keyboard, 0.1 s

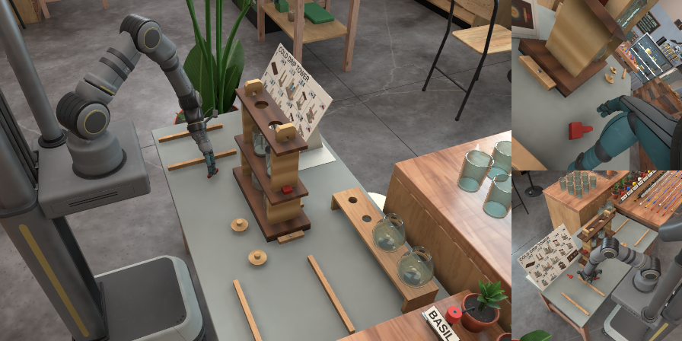R -185 967 1110, 0 100 0, 34 0 -94, 81, tips 13 -11 103, 18 89 104, 4 89 105. Base. Camera 1011, -2 67 74, 100 3 0

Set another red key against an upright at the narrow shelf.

> d1 r4 w2 x4 thumb 0 6 1 index 0 -6 1 middle 0 -4 0
